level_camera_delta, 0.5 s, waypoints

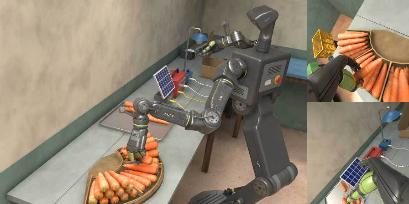R 323 526 1970, -82 49 -30, -21 24 95, 96, tips 15 -12 123, 21 106 124, 4 106 125, -13 107 122, -28 104 102. L 18 791 1209, 36 90 26, 47 -41 78, 25, tips 15 -27 124, 23 -66 125, 6 -67 125, -10 -42 56, -22 -42 51. Base. Camera 915, 4 41 91, 100 -9 0

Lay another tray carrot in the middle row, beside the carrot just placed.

R500500500500500500500 L507516478496487490485t501486496i499506499m500506498r500501501l501501501 B500500500
